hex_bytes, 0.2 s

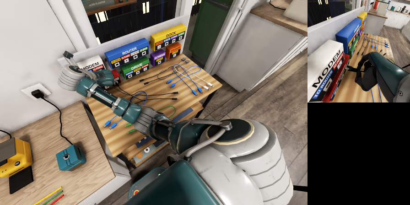R -250 493 447, -23 90 38, 86 1 51, 0, tips 16 38 106, 21 53 108, 7 45 62, -11 43 56, -22 42 51. Base. Head -34 57. Camera 663, 0 84 54, 100 0 0

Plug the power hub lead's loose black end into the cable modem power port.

7F57F87F779B7198C9FFF800800800800800800800800800800800800800800800800800800800800
